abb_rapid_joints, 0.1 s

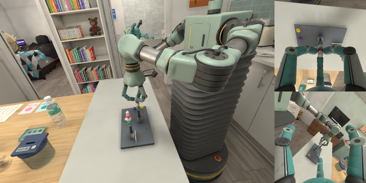R joints 40 36 -1 113 -83 99 -160, 397 -148 377, -10 99 -7, 98 11 13, 142, tips 0 -82 147, 71 41 147, -71 41 147. L joints 84 35 -77 95 -138 125 131, 525 178 158, 0 0 -100, -42 91 0, 18, tips 0 17 133, 15 -8 133, -15 -9 133. Torso joints 394. Base. Camera 611 660 492, -16 -85 -51, -96 25 -11
T_ROB_R: MoveAbsJ [40.4,36.4,-0.8,113.1,-83.4,99.1,-160.1], vmax, fine, tool0;
T_ROB_R: g_MoveTo 142.1;
T_ROB_R: Set_thumb [0.0,-81.8,146.7];
T_ROB_R: Set_index [70.7,40.8,146.7];
T_ROB_R: Set_middle [-70.7,40.8,146.7];
T_ROB_L: MoveAbsJ [83.5,34.5,-76.5,95.2,-138.1,124.5,130.9], vmax, fine, tool0;
T_ROB_L: g_MoveTo 18.0;
T_ROB_L: Set_thumb [0.0,17.0,132.5];
T_ROB_L: Set_index [14.8,-8.4,132.7];
T_ROB_L: Set_middle [-14.6,-8.8,132.5];
Set_torso [394.3];
Set_base [0.0,0.0,0.0];

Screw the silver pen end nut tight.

T_ROB_L: MoveAbsJ [81.2,34.0,-72.8,95.1,-142.5,128.8,151.9], vmax, fine, tool0;
T_ROB_L: g_MoveTo 9.2;
T_ROB_L: Set_thumb [0.0,12.0,132.5];
T_ROB_L: Set_index [10.8,-6.3,132.7];
T_ROB_L: Set_middle [-10.6,-5.8,132.5];
Set_base [-0.1,0.0,0.0];
